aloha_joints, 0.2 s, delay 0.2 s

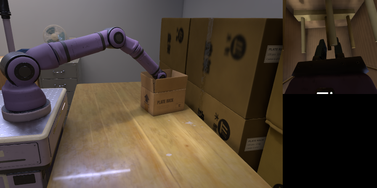R joints -30 72 -6 61 19 13 -14, 1031 339 101, 51 26 -82, -45 89 0, 24. Camera 546 -993 605, 19 92 -34, 98 -20 2
[-0.525, 1.256, -0.107, 1.060, 0.333, 0.223, -0.250, 0.26]

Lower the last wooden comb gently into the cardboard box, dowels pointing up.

[-0.532, 1.181, -0.121, 1.098, 0.326, 0.261, -0.239, 0.26]
